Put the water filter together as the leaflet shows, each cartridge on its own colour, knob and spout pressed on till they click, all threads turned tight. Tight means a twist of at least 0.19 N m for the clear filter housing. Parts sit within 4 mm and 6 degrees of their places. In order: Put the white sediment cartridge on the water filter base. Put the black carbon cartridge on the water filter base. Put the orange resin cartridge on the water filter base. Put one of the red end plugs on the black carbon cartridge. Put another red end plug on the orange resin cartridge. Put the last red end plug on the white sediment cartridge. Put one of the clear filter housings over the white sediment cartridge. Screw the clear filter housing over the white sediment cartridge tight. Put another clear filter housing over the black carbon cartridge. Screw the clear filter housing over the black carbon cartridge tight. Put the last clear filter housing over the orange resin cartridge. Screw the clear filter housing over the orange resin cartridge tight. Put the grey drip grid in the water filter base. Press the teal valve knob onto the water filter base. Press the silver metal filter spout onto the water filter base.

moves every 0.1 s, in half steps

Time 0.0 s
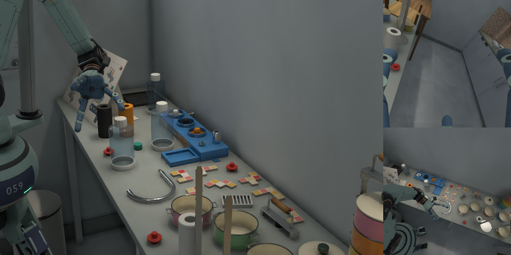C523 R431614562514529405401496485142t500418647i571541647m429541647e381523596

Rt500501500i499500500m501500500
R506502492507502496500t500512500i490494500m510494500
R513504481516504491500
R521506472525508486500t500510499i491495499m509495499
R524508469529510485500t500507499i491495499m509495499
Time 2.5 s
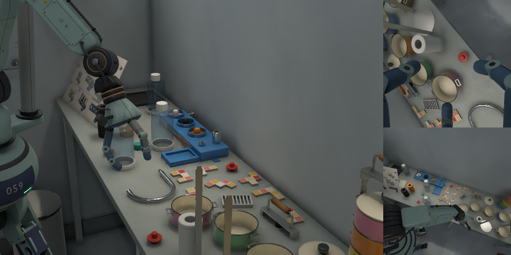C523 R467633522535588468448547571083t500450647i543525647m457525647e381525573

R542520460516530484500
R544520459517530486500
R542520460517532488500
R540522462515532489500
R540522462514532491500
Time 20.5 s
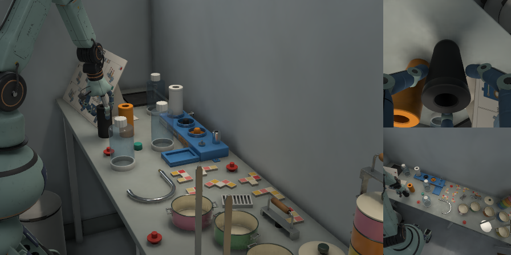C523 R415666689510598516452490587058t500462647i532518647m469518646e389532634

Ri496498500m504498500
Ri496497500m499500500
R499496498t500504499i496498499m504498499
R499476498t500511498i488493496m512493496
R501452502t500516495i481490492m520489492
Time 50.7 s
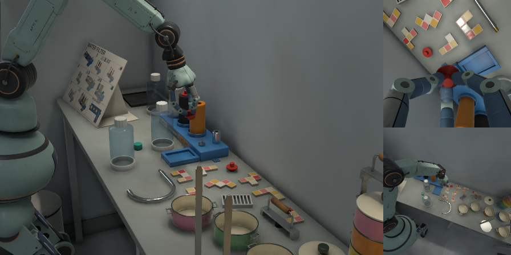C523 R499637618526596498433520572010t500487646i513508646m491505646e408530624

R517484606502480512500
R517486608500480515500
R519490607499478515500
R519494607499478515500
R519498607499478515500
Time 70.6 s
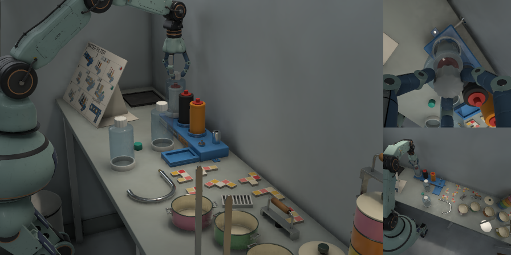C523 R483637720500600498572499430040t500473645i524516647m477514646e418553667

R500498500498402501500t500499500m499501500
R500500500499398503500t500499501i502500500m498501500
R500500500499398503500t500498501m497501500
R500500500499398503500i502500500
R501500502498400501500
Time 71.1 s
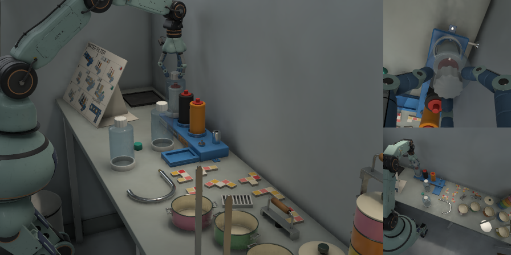C523 R483636720500600498597500526046t500470646i527516647m473516646e418553667

R501500502498402501500
R500500500499398503500t500499500
R500500500499398503500
R502500499498400501500
R500498500498400501500
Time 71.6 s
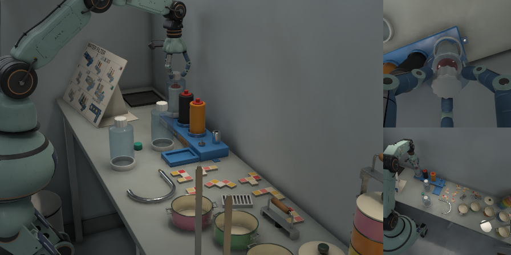C523 R483636720501600498535501594047t500469646i527516647m473516646e418553667

R500498500499400503500
R500500500499398503500
R500502500498398501500
R500500500498400501500
R500498500498402501500
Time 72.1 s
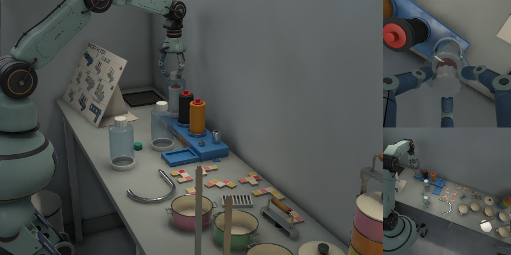C523 R483636720500600498452502588047t500469646i527516647m473516646e418553667

R500500500499400503500
R500500500499398503500
R500500500498400501500
R500500500498400501500
R500500500498398501500t500504500i496497500m504498500
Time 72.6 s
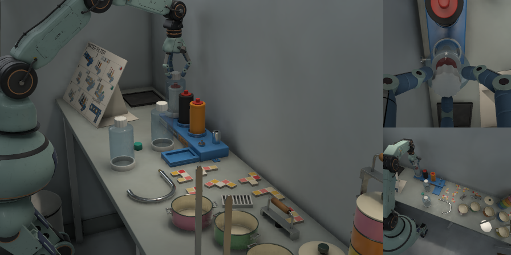C523 R483636720500600498400500503047t500469646i527516647m473516646e418553667

R501500502499398503500
R501500502499406503500t500504500i496497500
R500500500501442502500t500504500i496498500m503498500
R499500498503478501500t500504501i500499500m503498501
R500500500503496501500t500499500m503498500
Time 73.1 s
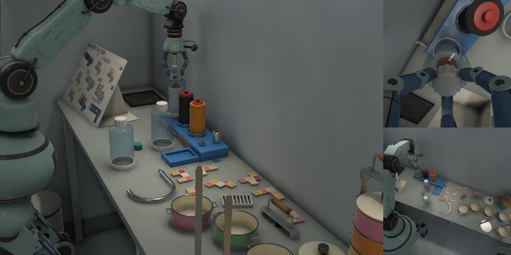C523 R483636720499600499414499450038t500473647i524514647m478513647e418553667

R500500500501508502500i501499499m504498500
R500502500500544500500t500507498i493496498m505497498
R500502500500582500500t500516495i482490493m514491493
R500500500500598500500t500518493i479488490m518487489
R500500500500602500500t500518492i479489489m519487489
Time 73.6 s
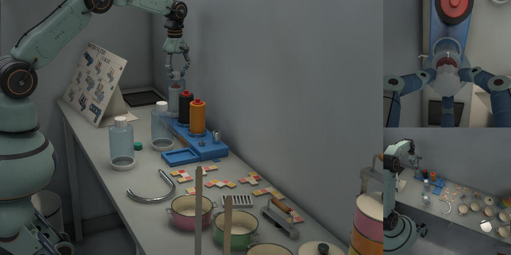C523 R483636720499600499400499507034t500474647i522513646m481513646e418553667

R500500500500602500500t500520491i477487487m521486487
R500500500500604500500t500522490i475486486m523484485
R500500500500602500500t500523489i474485485m525484484
R498500501500602500500
R497500499500602500500
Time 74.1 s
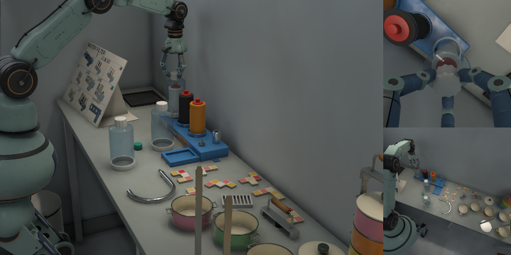C523 R483637720499600499449500586033t500475646i521513646m481513646e418554667

R497500499500602500500
R498500501500604500500
R498500501500604500500
R496500501500604500500
R496500501502602499500m524483484
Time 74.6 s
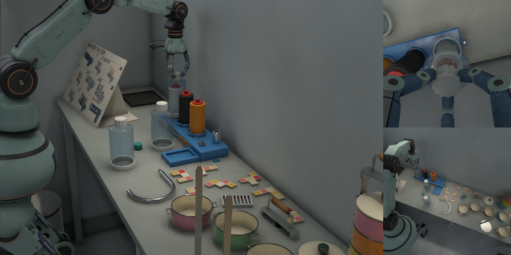C523 R484637720499600499543501590033t500475646i521513646m480513646e419554667

R496500501502602499500
R496500501500602500500m524484485
R496500501500604500500
R497500503500604500500
R497500503500604500500
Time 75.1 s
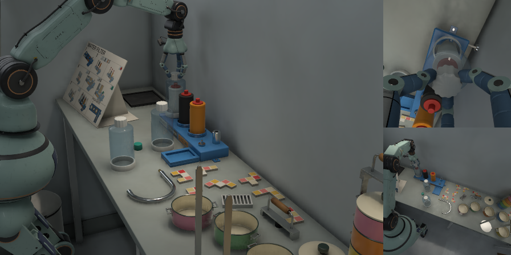C523 R483637720499600499597501525033t500475646i521514646m480513646e418553667

R497500503500602500500
R497500503500604500500
R499500503500602500500
R499500503502600499500
R499500503502596499500
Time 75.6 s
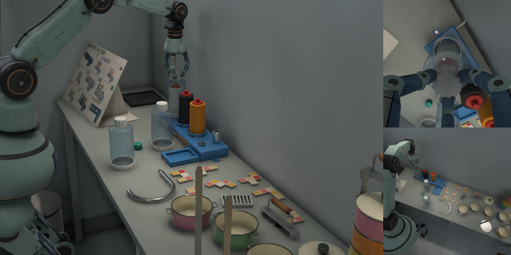C523 R483637720499600500570501429033t500475646i521514646m480513646e419553667

R499500503500560500500
Ri475483485m525482484
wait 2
Rt500511496i487491494m513491494
R499500503500496500500t500501500i499500500m501500500
R499500503500490500500t500498500i502501500m498501500
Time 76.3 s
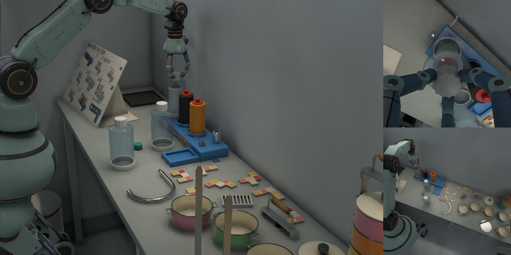C523 R483637720499600499556500417035t500475646i522514646m480514646e418553667

R499500503500480500500t500496500i503501500m497502500
R501500502500448500500t500495500i503501500m497501500
R501500502500416500500t500497500
R500500500500404500500
R500500500500400500500
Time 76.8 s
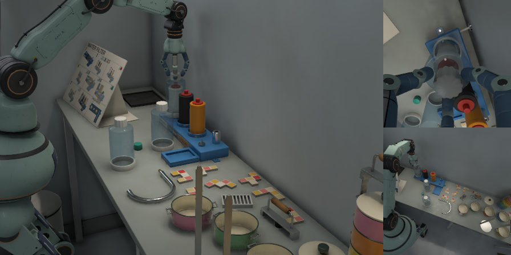C523 R483637721499600499588501452043t500470646i525516647m476515647e418553667

R500500500500398500500
R500500500500400500500
R500500500500400500500
R500500500500400500500
R500500500498400501500
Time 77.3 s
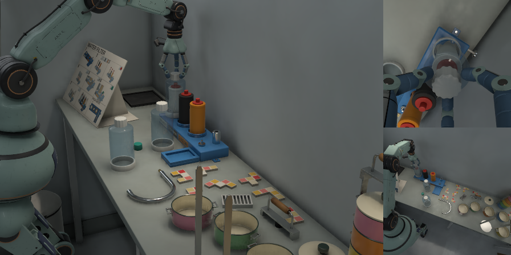C523 R483637720499600500586501551044t500470646i525516647m475515647e418553667

R500500500498398501500
R500500500500398500500t500499500i501500500m498501500
R500500500500400500500i502500500
R500500500500400500500
R500500500500400500500m499500500
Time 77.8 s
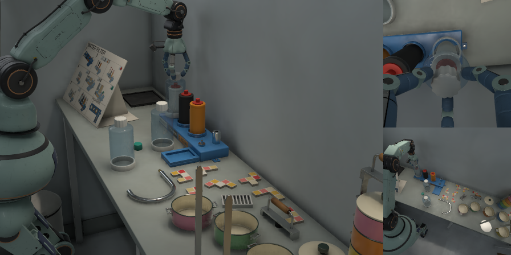C523 R483637720499600500517500598046t500469646i526516647m474516647e418553667

R500500500500400500500
R500500500498398501500i500499500
R500500500498400501500
R500500500500400500500
R500500500500400500500
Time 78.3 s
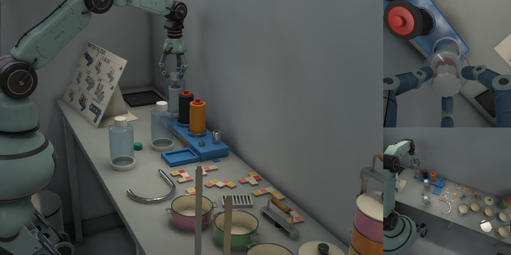C523 R483637720499600500424499565046t500469646i527516647m473516647e418553667

R500500500500398500500
R500500500500398500500
R500500500500400500500t500505500i495497500m504497500
R500500500500402500500
R500500500500408500500t500505500i495497500m504497500
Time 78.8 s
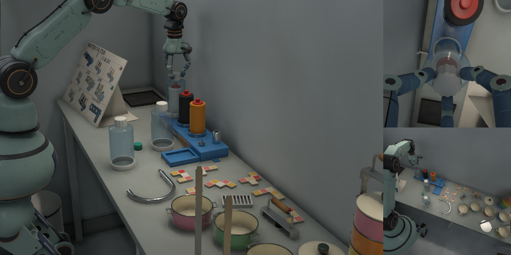C523 R483637720499600500403499476040t500472647i524514647m476514647e418553667

R500500500500440500500t500499500i498499500m505497500
Rt500499500i500499500m505497500
Rt500502499i498498499m502499499
R500500500500506500500t500511497i488492495m511494495
R502500499500542500500t500518493i478487489m520489489
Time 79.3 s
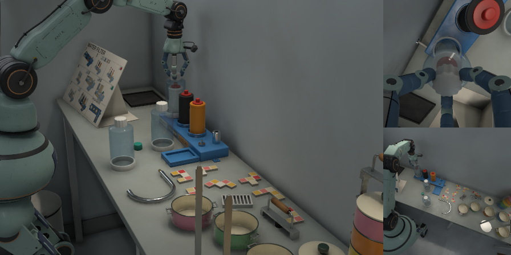C523 R483637720499600500412499453036t500474646i523514647m479512647e418553667

R502500499500582500500t500520492i475485486m523487487
R500500500500600500500i475485486m523487487
R500500500500604500500t500520491i474484485m524486485
R499500498500604500500t500521490i472484483m525485484
R499500498500604500500
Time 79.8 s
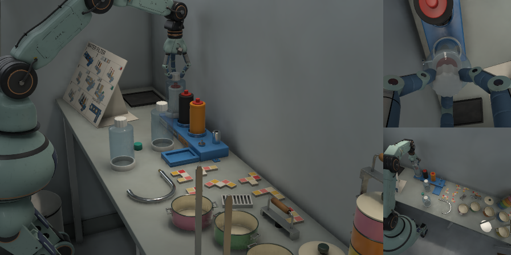C523 R483637721499600500407499537033t500475646i522513647m480511646e418553667

R497500499500604500500i473484484m525486485
R497500499500602500500
R497500499500600500500
R497500499500602500500
R496500499500602500500
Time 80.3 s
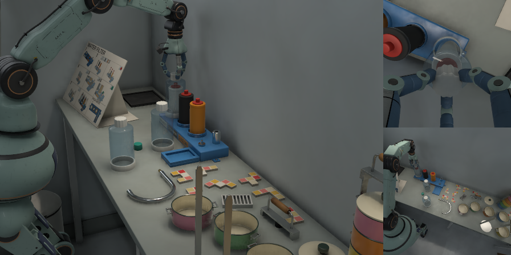C523 R484637720499600500479500598033t500475646i521513646m480511646e418553667

R496500501500602500500
R496500501500602500500
R496500501500602500500
R496500501502602499500
R496500501502602499500
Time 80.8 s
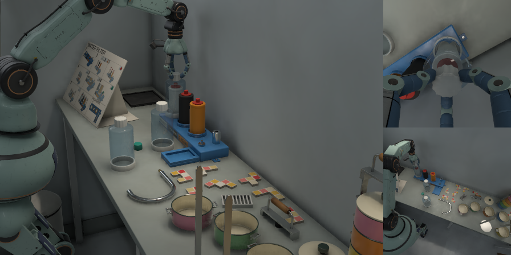C523 R484637720499600499568501573033t500475646i521514646m479511646e418553667

R497500503500602500500
R497500503500604500500
R497500503502602499500
R497500503502602499500
R497500505500604500500
